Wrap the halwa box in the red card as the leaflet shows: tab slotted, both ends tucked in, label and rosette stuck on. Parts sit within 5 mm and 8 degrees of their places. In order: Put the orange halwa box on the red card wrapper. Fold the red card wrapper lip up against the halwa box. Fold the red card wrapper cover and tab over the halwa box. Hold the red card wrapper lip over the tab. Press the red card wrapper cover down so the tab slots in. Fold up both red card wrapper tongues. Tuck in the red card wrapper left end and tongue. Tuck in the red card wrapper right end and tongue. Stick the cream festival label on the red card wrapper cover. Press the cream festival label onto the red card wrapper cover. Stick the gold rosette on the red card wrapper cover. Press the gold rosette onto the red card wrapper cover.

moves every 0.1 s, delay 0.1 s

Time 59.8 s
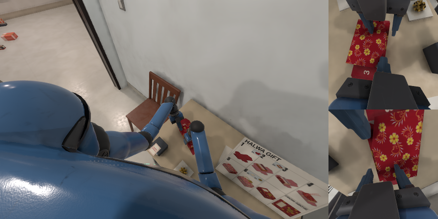C557 R542704317502600501592498539062e550651237 L529703338537578449409517462000e471645298

hold
R501500501
R502495501500500501484
R507489504499500502500
R512486505499500503500
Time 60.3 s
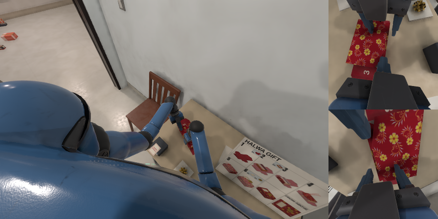C557 R543703317503600501592497539062e550651237 L529703338536578449409517462000e471645298

R509490504
R504497502
hold
hold
hold
hold
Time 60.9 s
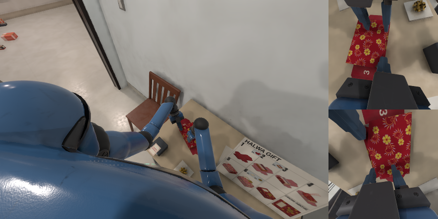C557 R546699318500600500592500539046e550651239 L529703338536578449409517462000e471645298

R507506505499501501500 L500494501
R513512510 L498486501
R510511508 L498488501
R503507503 L499495500
R500506500
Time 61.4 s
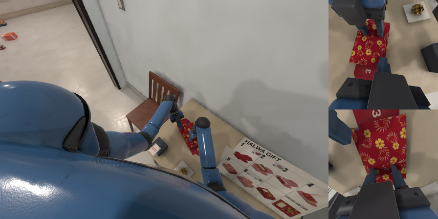C557 R549703320499600499592501538046e551650241 L528699337537578449409517462000e469646297

R499507499
R500506500500500500500
L500501501
hold
hold
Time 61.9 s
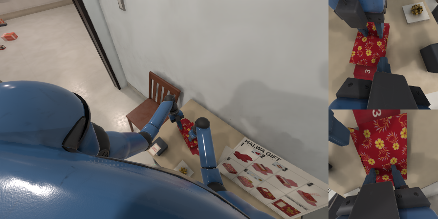C557 R549704321499600500592501538046e551650242 L528698338537578449409518462000e470646298

hold
hold
L501500502
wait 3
R500502500
R500499500
R500494500
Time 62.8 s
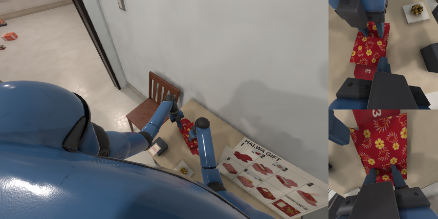C557 R549704321499600500592501538046e551650242 L528698338537578449409518462000e470645298

R500490500500500500486 L500500501500499500532
R500492499500501500500 L498500502500496502500
R500496498500503500500 L495500505500492504500
R499498499500504500500 L494500508500487505500
R499498500500504500500 L493500510499484506500
